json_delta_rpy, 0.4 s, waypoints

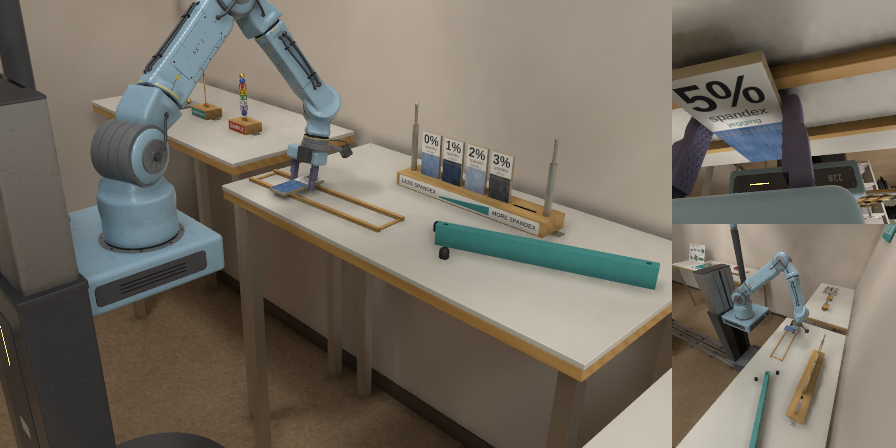R 513 21 17, -21 -1 -98, 6 -100 0, 54. Base. Camera -458 -1183 616, 60 68 -41, 75 -66 0

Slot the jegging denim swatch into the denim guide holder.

{"arm": {"position": {"x": 10.7, "y": -30.8, "z": 31.1}, "rotation": {"roll": 5.3, "pitch": -5.5, "yaw": 0.6}, "grip": 0.63}, "base": {"forward": -0.2, "left": 0.0, "turn_left": 0.0}}
